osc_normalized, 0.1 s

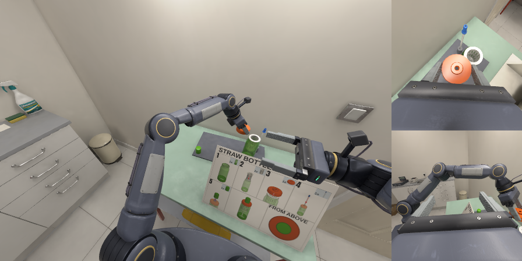R 345 -131 400, 27 96 -7, 96 -28 -2, 110. L 646 -114 222, 26 -54 -80, -90 -44 0, 71. Base. Camera 55 18 687, 73 17 -67, 23 -97 0

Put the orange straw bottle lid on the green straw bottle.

[0.000, 0.000, 0.000, 0.000, 0.000, 0.000, -1.00, -0.032, -0.086, -0.002, 0.000, 0.000, 0.000, -0.11, 0.000, 0.000, 0.000]
